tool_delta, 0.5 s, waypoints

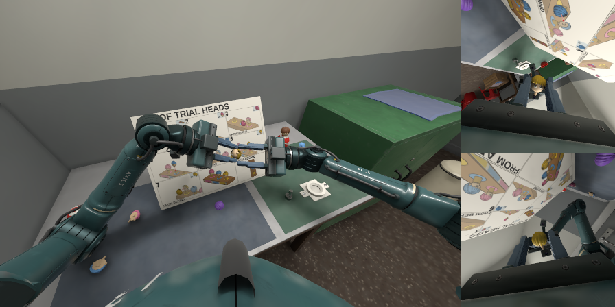R 33 301 337, -100 -4 5, -6 54 -84, 40. L 4 287 329, 78 54 30, 10 -59 80, 29. Base. Camera 474, 0 66 75, 100 0 0

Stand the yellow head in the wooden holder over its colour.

R502501496496505518500 L500500500495498518491 B500500500
